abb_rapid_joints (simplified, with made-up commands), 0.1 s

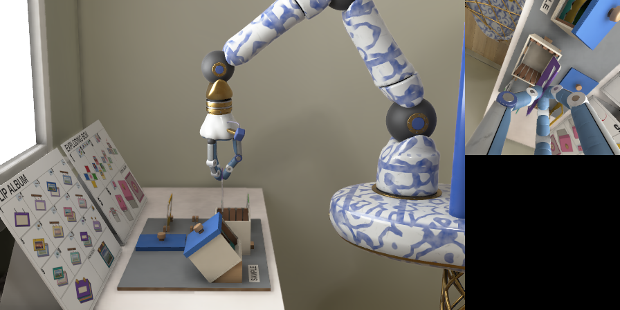R joints -20 24 2 105 -7 54 7, 474 142 193, 0 -9 -100, 94 33 -3, 0, tips 0 -8 147, 6 4 146, -5 4 146. Torso joints 524. Base. Camera -2 1423 528, 32 -92 -21, -94 -33 1
MoveAbsJ [-19.8,24.1,2.4,104.5,-7.1,53.7,6.6], v10, fine, tool0;
g_MoveTo 0.0;
Set_thumb [0.0,-7.8,146.7];
Set_index [6.1,4.3,146.1];
Set_middle [-5.4,4.4,146.4];
Set_torso [524.3];
Set_base [0.0,0.0,0.0];

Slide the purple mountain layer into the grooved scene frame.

MoveAbsJ [-19.8,24.6,2.2,104.8,-7.1,53.0,7.0], v20, fine, tool0;
g_MoveTo 10.1;
Set_thumb [0.0,9.3,137.1];
Set_index [-11.0,-8.6,133.1];
Set_middle [12.7,-9.4,132.4];
